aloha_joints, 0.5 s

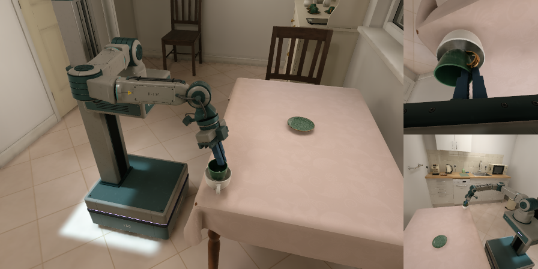R joints 86 85 89 96 -99 69 29, 556 -389 101, 36 -16 -92, 30 95 -5, 5. Torso joints 485. Camera 654 -1029 667, -20 79 -58, 97 24 -1
[1.501, 1.490, 1.547, 1.676, -1.732, 1.207, 0.513, 0.04, 0.485]

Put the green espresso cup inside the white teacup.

[1.499, 1.513, 1.505, 1.677, -1.764, 1.169, 0.524, 0.04, 0.485]
